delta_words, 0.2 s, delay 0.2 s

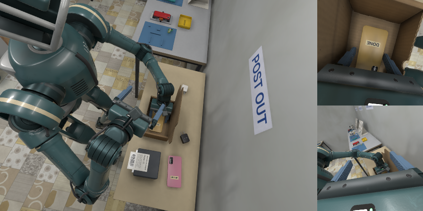R 18 462 248, 43 30 85, 88 5 -47, 110. L 111 844 333, -6 94 -34, -98 1 20, 79. Base. Camera 862, 12 89 44, 99 -13 0

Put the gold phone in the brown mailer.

R right 0 L left 2 up 42 open 1 B500500500
